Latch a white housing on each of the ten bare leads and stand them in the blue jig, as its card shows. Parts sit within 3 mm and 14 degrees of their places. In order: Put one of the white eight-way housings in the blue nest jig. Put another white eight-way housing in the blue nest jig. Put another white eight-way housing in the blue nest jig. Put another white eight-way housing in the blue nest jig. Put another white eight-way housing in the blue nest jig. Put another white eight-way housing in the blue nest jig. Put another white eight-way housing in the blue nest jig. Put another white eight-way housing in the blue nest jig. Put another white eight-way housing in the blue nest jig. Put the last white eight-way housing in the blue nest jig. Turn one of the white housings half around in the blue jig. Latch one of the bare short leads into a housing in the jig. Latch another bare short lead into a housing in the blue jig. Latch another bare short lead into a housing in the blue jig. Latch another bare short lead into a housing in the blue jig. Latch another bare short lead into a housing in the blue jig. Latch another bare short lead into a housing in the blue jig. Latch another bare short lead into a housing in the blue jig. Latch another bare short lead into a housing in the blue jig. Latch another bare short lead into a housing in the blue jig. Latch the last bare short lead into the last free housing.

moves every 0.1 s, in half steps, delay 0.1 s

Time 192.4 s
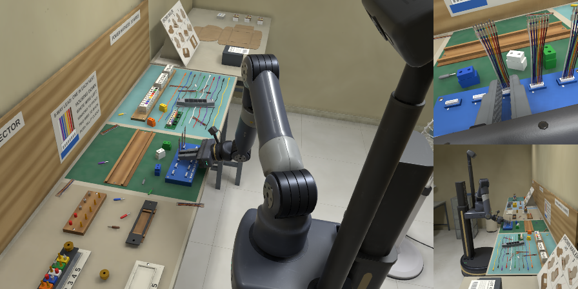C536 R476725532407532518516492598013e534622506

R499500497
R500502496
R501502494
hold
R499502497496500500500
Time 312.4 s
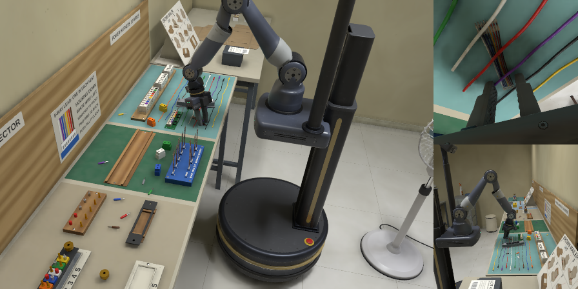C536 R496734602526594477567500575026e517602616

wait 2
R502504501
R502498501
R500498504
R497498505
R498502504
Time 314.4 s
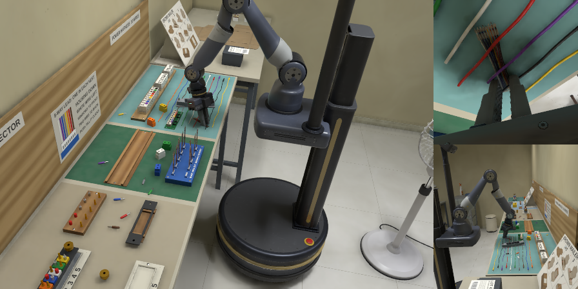C536 R501733598526594478567499575013e521598611

R536418444517478511500
R509404444525470517500
R495404435532466525500
R489416420537464533500
R486440405542464537500
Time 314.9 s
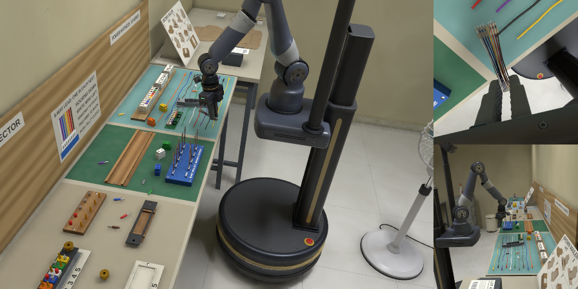C536 R506710581511599505547490588013e548583598

R482466394542466542500
R482486387538470549500
R483494381532472555500
R482498378523474564500
R482500374513474570500
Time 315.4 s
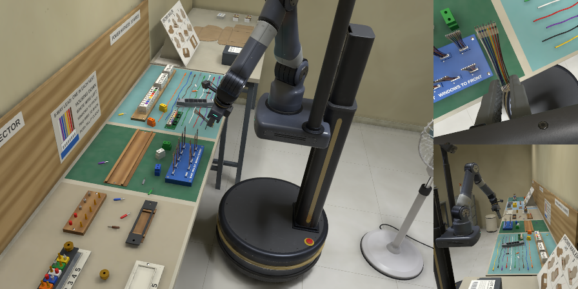C536 R502704550461585536528473592013e556590572

R483506376498476569500
R481516380491476565500
R481540389489478557500
R481560402486480549500
R465568432488488537500
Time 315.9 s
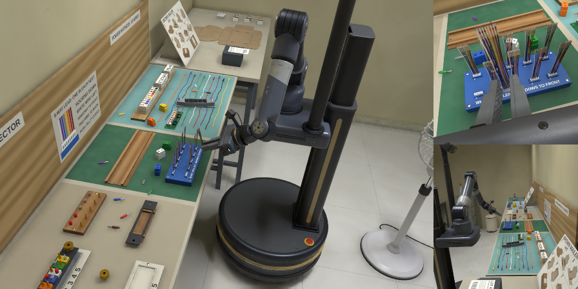C536 R497710518414547521519491598013e560612545

R447562464490496524500
R442542490495498511500
R452522507
R470508509
R489504508
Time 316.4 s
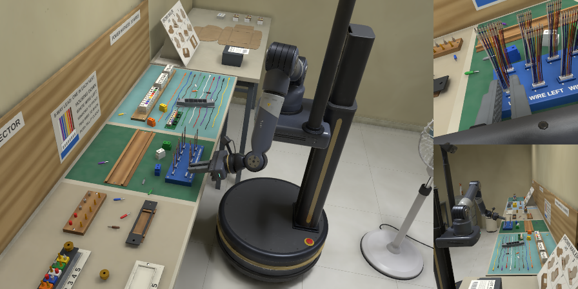C536 R486722510407535515515499599013e553625538

hold
hold
hold
hold
R498498504
hold
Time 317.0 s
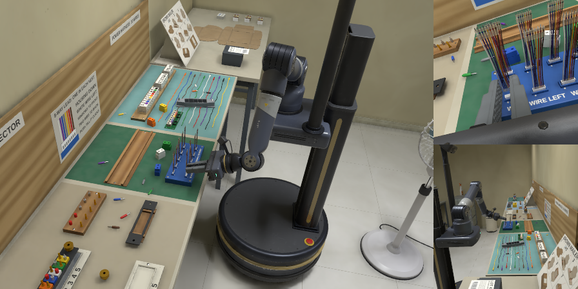C536 R485722510407535515516499599013e553625538

hold
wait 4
R504502509504500500500
R507506513509500500500
R506508510511500501500
R504508506510500498500
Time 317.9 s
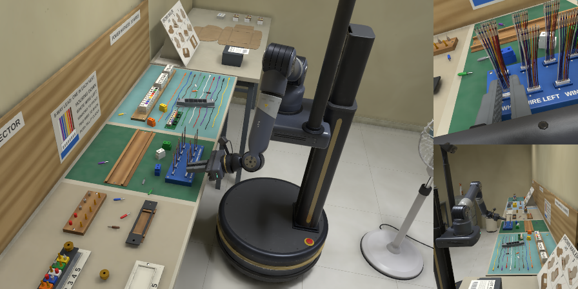C536 R486723512407534517515494599013e553626538

R502506505505500498500
R500506504
hold
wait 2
R500502500
R499500497
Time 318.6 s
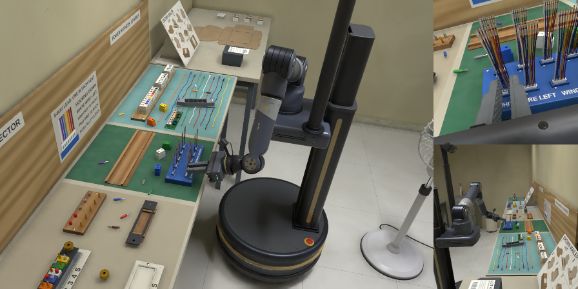C536 R486724513407534518516491598013e553627537

R497500496
R497500496500500500500
R497500496
R497500496
R497500496
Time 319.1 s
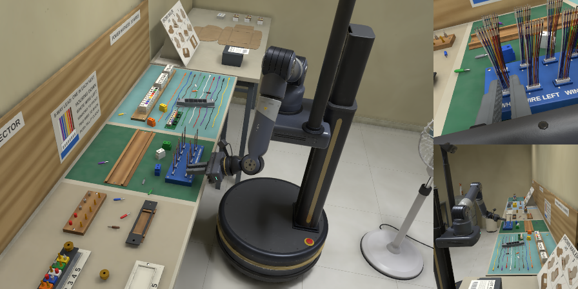C536 R485724511408534518516491598013e552628537

hold
R498500499
hold
hold
hold
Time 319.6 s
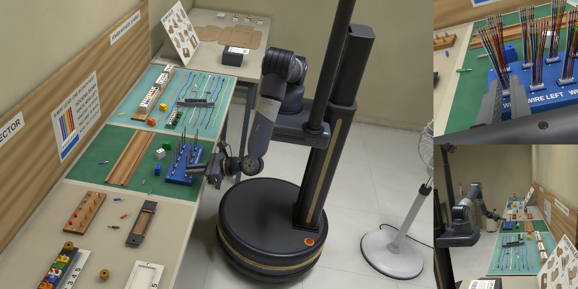C536 R485725511408534518516491598013e552629537

R500500500
R501502498
hold
R501502498
R501502498494500499500
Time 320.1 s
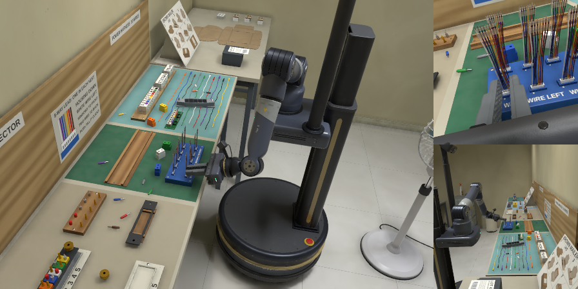C536 R485725510407533518516491598013e552629536

R500502500487498500500
R501502503484498501500
R500500504487500503500
R501500503492500503500
hold
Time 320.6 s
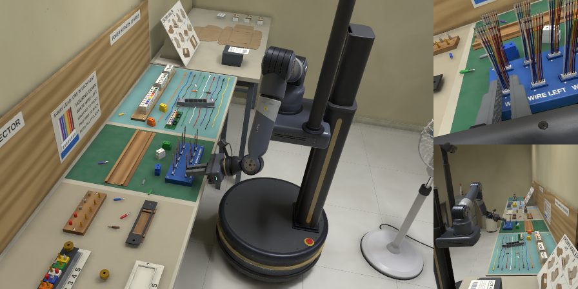C536 R485725510407534514516501599013e552628537

R501498503
hold
hold
hold
R501504503
R502508501
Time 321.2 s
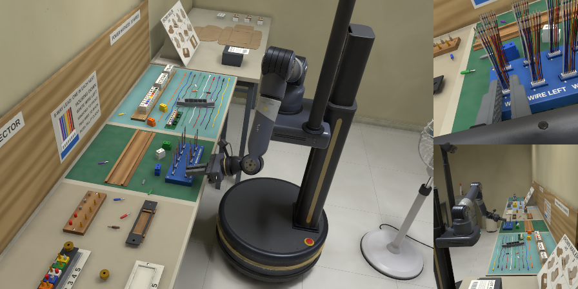C536 R485725511407534514515502599013e552628537

R502508501
R502510501
hold
R499508502500500496500
hold
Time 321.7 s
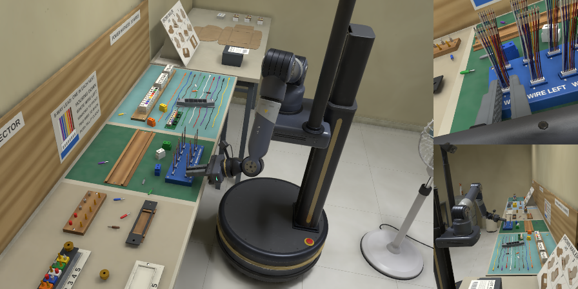C536 R485726511406532514516502599013e552630536

hold
R499500502500500500500
hold
hold
hold
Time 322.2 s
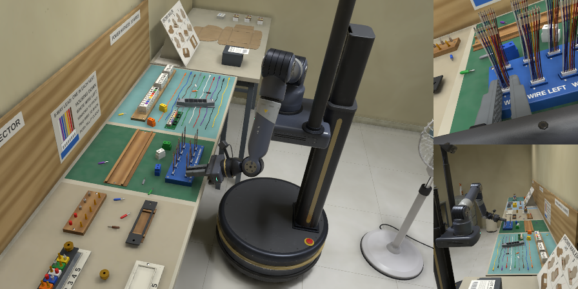C536 R485726511406532515516501599013e552630536

R501498503500500500500
hold
hold
hold
R499498502500500500510
R499498502500500500509
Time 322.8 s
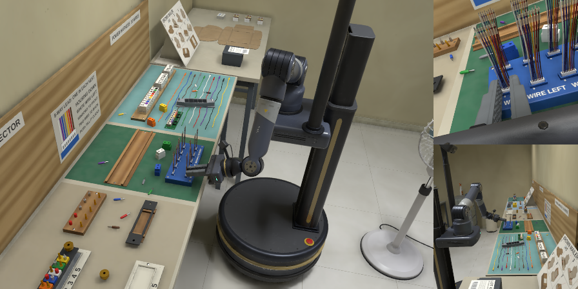C536 R485726511406532514516501599014e552629536

hold
R502500501
R504500500
R519498498499500497500
R533490497
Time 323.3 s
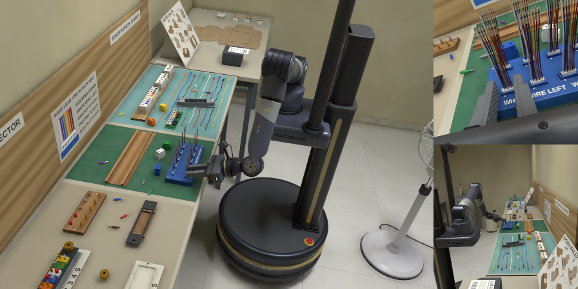C536 R486726510407533515516501599022e553629536

R543466495
R543446495498500499514
R536438496
R529438497500500500528
R521452499
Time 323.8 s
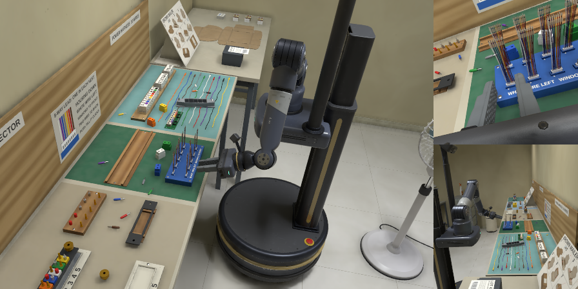C536 R496714509407534514515502599035e562618540

R513466500
R506482501
hold
hold
hold
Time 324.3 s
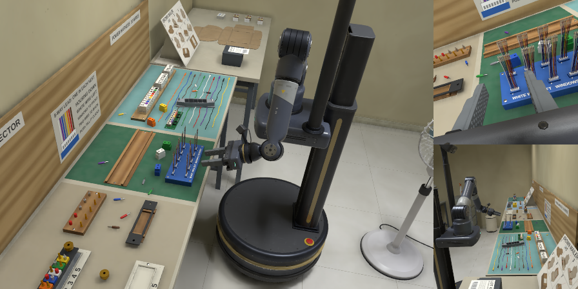C536 R499708508407534514515502599050e563614542

hold
hold
hold
hold
hold
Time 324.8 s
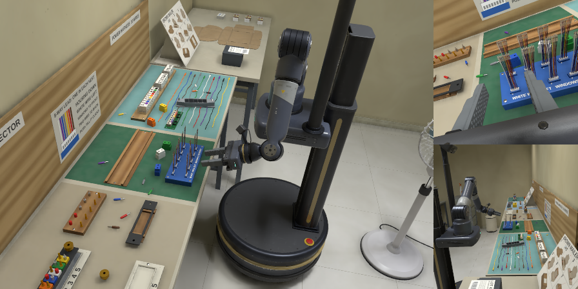C536 R499708508407534514516502599050e563614542

hold
hold
hold
hold
hold
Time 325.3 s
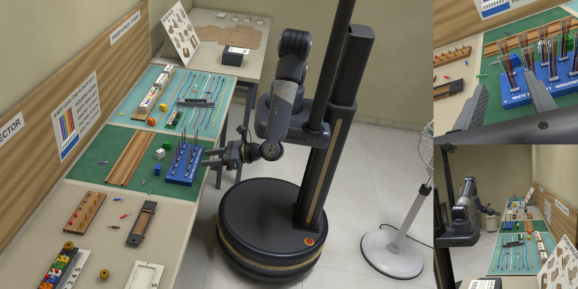C536 R499708508407534514516502599050e563614542

done
